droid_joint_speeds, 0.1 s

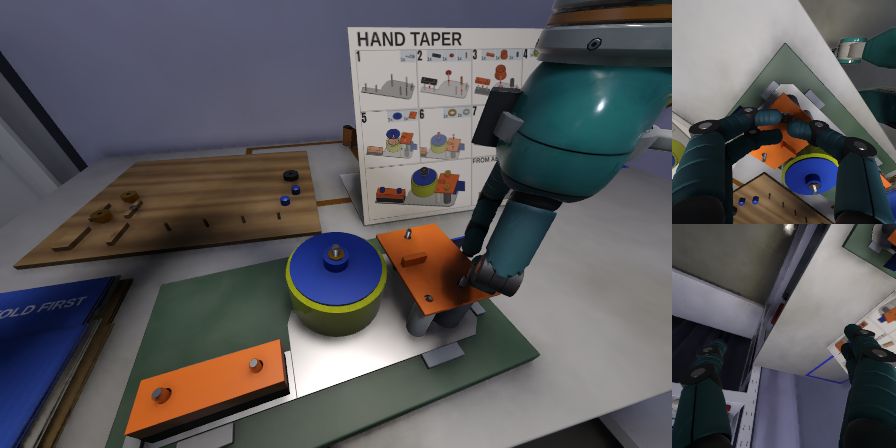R joints 96 86 -66 141 93 -91 8, 344 -250 275, 32 -12 -94, 35 94 0, 126, tips 0 -75 146, 12 74 147, -12 74 147. L joints 81 29 -71 105 -101 91 -94, 357 -13 100, -1 -1 -100, -100 9 1, 4, tips 0 11 129, 12 -11 131, -12 -9 130. Torso joints 488. Base. Head 28 40. Camera 183 40 255, 68 36 -64, 47 -88 0

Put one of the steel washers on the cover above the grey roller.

[0.00, -0.01, 0.00, 0.00, 0.00, -0.01, 0.01, 0.00, 0.000, 0.000, 0.000, 0.000, 0.000, 0.000, 0.000, 0.000, 0.000, 0.03, 0.08, -0.05, 0.02, 0.08, -0.10, -1.22, 0.98, 0.000, 0.000, 0.000, 0.000, 0.000, 0.000, 0.000, 0.000, 0.000, 0.000, 0.000, 0.000, 0.00, 0.00, 0.00]
